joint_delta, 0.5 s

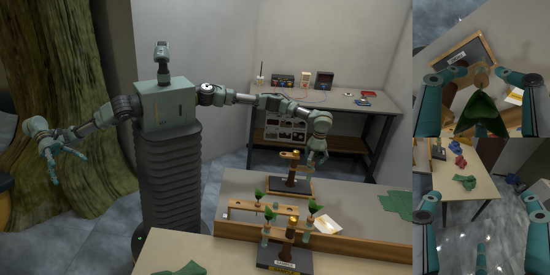R joints -38 46 83 122 -101 94 -141, 287 -504 355, 83 33 -45, 34 -94 -6, 142, tips 0 -82 147, 71 41 147, -71 41 147. L joints 74 67 -69 55 -133 111 6, 476 623 185, 0 -3 -100, 57 82 -2, 56, tips 0 36 146, 31 -18 147, -31 -18 146. Torso joints 453. Base. Camera 1378 -423 1058, -78 38 -50, 43 90 2

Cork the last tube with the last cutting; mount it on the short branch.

L587504465503457584459501i501500500m499500500
